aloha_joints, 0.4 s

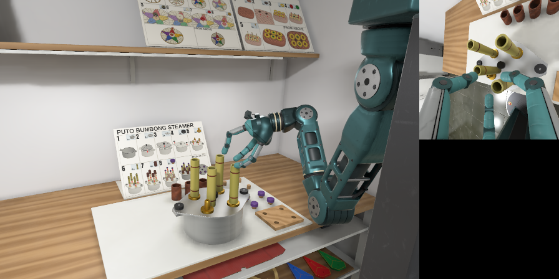R joints -7 15 127 75 -91 143, 407 237 272, 6 64 -77, -7 -76 -64, 50, tips 0 -33 153, 29 17 152, -29 17 152. Torso joints 722. Base. Camera -419 351 573, 96 -4 -28, -4 -100 2
[-0.114, 0.268, 2.222, 1.307, -1.590, 2.503, 0.34, 0.000, -0.033, 0.153, 0.029, 0.017, 0.152, -0.029, 0.017, 0.152, 0.722, 0.000, 0.000, 0.000]

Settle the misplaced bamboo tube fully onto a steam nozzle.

[-0.114, 0.267, 2.224, 1.307, -1.591, 2.505, 0.33, 0.000, -0.033, 0.153, 0.029, 0.016, 0.152, -0.029, 0.016, 0.152, 0.767, 0.000, 0.000, 0.000]
